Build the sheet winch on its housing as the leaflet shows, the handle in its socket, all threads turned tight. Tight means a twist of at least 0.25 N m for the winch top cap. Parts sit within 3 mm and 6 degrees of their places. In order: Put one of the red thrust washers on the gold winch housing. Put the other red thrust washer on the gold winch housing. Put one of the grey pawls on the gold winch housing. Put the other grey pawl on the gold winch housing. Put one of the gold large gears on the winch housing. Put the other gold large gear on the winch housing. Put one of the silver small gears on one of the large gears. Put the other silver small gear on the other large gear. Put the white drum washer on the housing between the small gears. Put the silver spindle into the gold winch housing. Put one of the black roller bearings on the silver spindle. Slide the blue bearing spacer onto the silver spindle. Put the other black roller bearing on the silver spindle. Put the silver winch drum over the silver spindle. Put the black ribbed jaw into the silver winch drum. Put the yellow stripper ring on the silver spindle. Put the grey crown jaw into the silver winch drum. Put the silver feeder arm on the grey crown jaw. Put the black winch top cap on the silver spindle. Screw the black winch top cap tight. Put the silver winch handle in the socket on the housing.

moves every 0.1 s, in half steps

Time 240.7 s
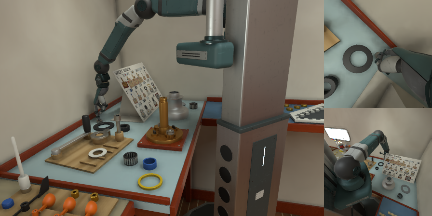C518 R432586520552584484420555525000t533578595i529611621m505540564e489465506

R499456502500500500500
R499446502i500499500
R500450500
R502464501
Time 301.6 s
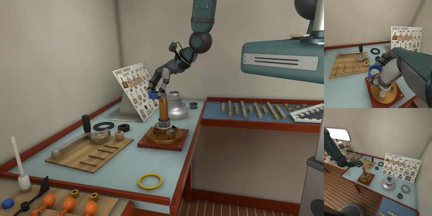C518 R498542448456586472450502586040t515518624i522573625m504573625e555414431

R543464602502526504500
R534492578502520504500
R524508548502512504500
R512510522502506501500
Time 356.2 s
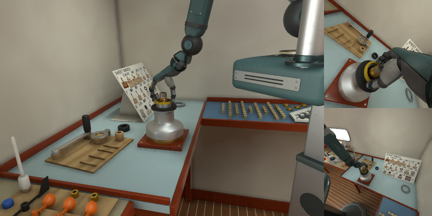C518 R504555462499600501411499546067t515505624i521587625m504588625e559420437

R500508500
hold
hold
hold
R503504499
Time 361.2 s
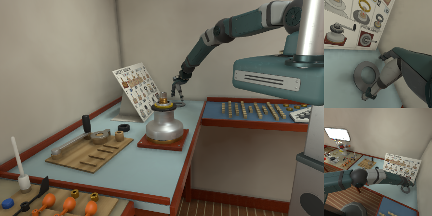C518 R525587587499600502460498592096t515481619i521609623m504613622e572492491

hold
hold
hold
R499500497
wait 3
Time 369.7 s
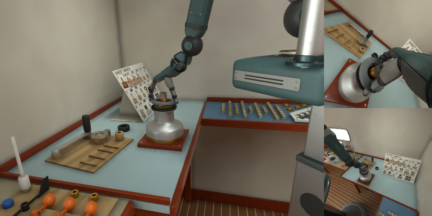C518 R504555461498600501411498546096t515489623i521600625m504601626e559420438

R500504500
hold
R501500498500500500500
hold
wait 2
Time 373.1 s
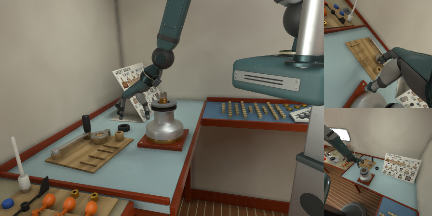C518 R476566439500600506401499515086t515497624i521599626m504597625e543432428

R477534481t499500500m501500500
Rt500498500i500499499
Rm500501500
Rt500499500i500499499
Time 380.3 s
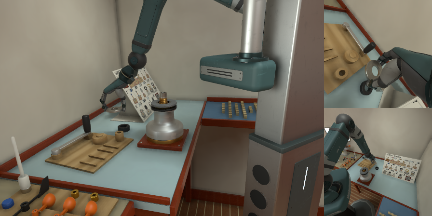C518 R451568478499600509401498513064t516507625i521587626m504586625e520438463

hold
B497500500
B488500500
B475500500
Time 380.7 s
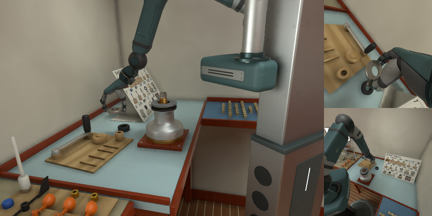C518 R452568476499600509401498513064t516507625i521587626m504586625e521438462

B461500500
B450500501
B442500501
R502498501 B437500501
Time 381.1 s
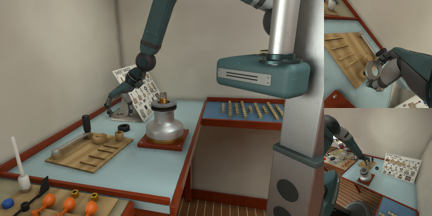C518 R462568456499600509401498513064t516507625i521587626m504586625e530438444

B436500500
B436500500
B440500500
B448500501
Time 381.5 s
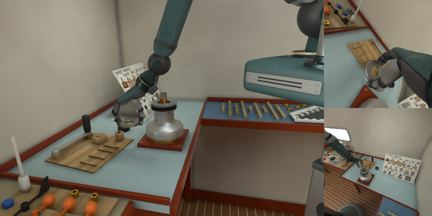C518 R475568433499600509401498513064t516507625i521587626m504586625e543438421

B459500501
B470500500
Rt500531495i500480498m500488498 B483500500
hold
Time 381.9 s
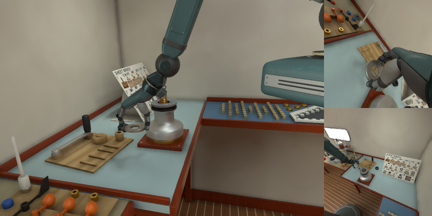C518 R480568423499600509401497513064t515507624i522587626m504586625e549438409

hold
hold
hold
hold
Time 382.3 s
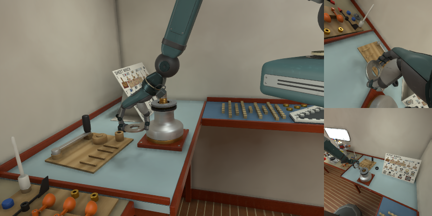C518 R480568423499600509401498513064t514507624i522586626m504586625e549438409

R502482501
R503464507
R509436520499504497500
R516412536499508494500
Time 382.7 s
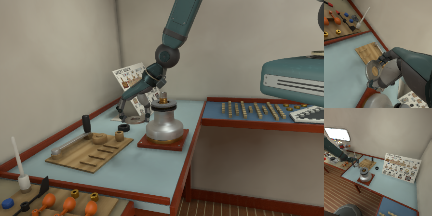C518 R481559426500600509401499515064t514507624i522586626m504586625e553433409

R525402555497512493500t503531495m501488498
R536406567498516492500
R546414578499518494500
R553426585499520497500
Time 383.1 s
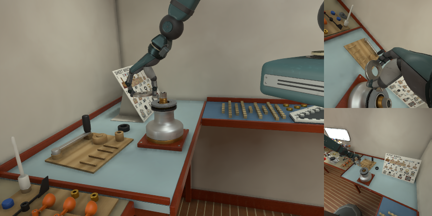C518 R489540440505600507404503526064t515507624i522587626m504586625e567421411

R564454591502522501500
R569482597502524504500
R566516588504522505500
R553538570504518505500
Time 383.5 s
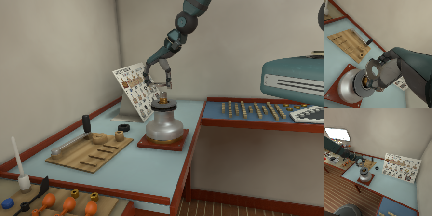C518 R502538457503600507409499541064t515507624i522587626m504586625e575416416

R534542547504510505500
R518530525503506502500
R508514510
hold
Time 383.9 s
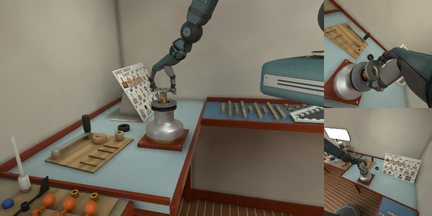C518 R505544462501600509411497545064t515507624i522587626m504586625e573419420

R502500501
hold
hold
R502504501
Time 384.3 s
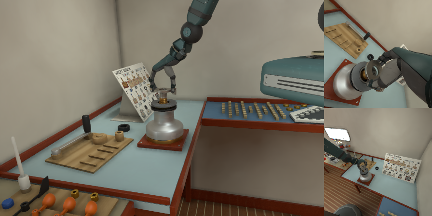C518 R505544462502600509411497545064t515507624i522587626m504586625e573419421

R501510503
R501512503
R500510500
hold
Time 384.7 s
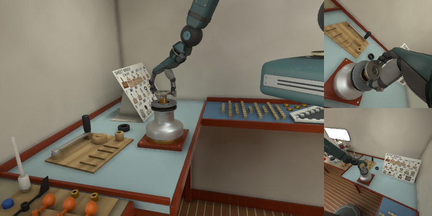C518 R505547462502600509411498545064t515507624i522587626m504586625e572421422

hold
hold
R500508500
R500516500
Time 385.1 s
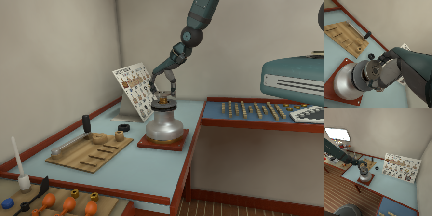C518 R505548462502600509411497545064t515507624i522587626m504586625e571421422

R502524501
R502524501
R502522501
R500520500
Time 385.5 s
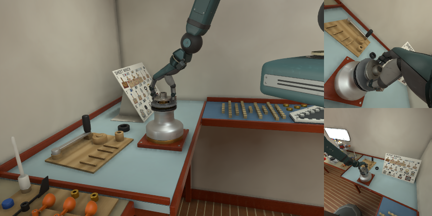C518 R505553462502600509411497545064t516507624i522587626m504586625e568424424

R500512500
hold
hold
R502500501t502524498i498485499m500491499
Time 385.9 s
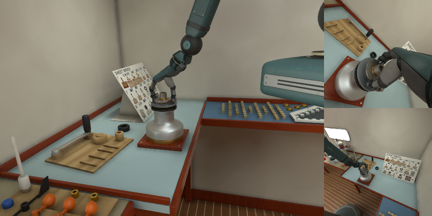C518 R505554462502600509411498545064t516507624i522587626m504586625e567425424

Rt500508500i499495500m500497500
Rt500499500i500501500m500501500
Rt500497500i501503500m500503500
Rt500495500i501505500m500505500
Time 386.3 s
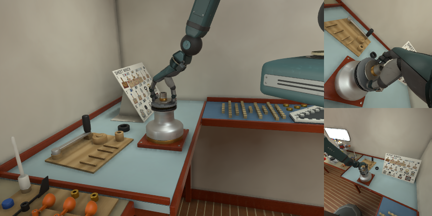C518 R505554462502600509411498545070t516504624i522590626m504588626e567425425

R501500498500500500500t499488500i500511500m500511500
Rt499491500i499509500m500508500
R500500500t500496500i499502500
Rt500501500
R500496500
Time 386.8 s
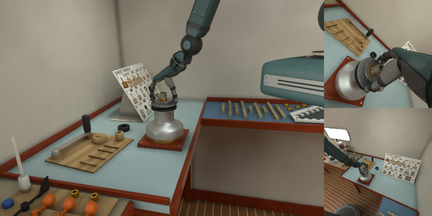C518 R505555462502600509411498545087t515496625i521597626m504597626e567425425

R500490500
R501482503
R503478507
R507482516500504500500
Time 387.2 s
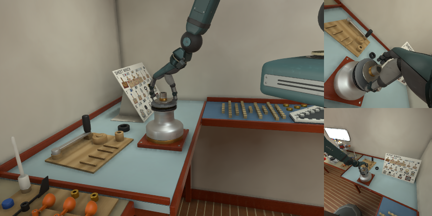C518 R505551462502600509411498545086t515496625i521596626m504597626e569424424

R510488525500506500500
R519494530498508499500
R529498532499508497500
R543500526498510499500
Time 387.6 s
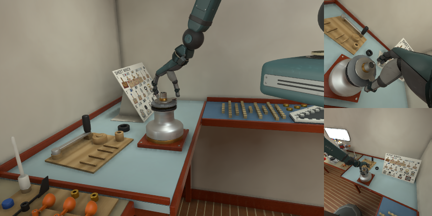C518 R509550468503600508413499549086t515496625i521596626m504597626e572423425

R554500519500510500500
R561498505500508500500
R562498491501506498500
R557500476
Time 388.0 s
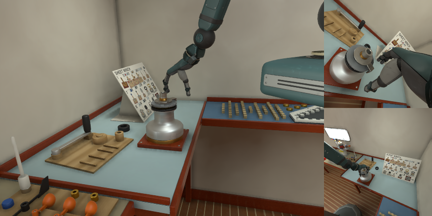C518 R520550469504600508416499554086t515496625i521596626m504597626e577420426

R548500468
R534502464498498499500
R522504464
R512510472498496499500
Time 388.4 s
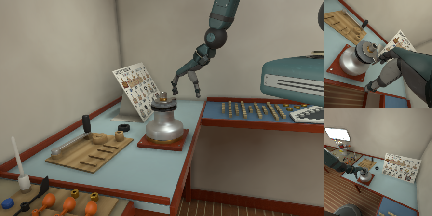C518 R528550462504600508416499554086t515496625i521596626m504597626e579417423

R506516483499496497500
R501520494501496498500
R499520502504494498500
R498514511508488495500
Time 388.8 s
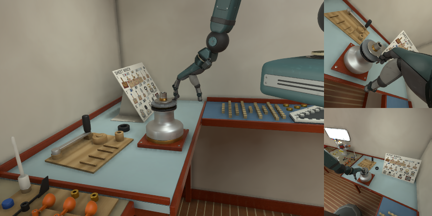C518 R529554460505599509414500551086t515496625i521596626m504597626e577419424

R496506518514482492500
R494500525517478492500
R492500528520476491500
R490500527521474492500
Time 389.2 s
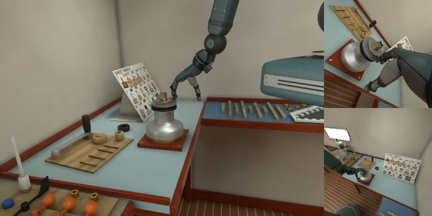C518 R528554465509597521407500538086t515496625i521596626m504597626e576420426

R489500526523474493500
R486500522522476495500
R487502518519480495500
R490500513514486497500
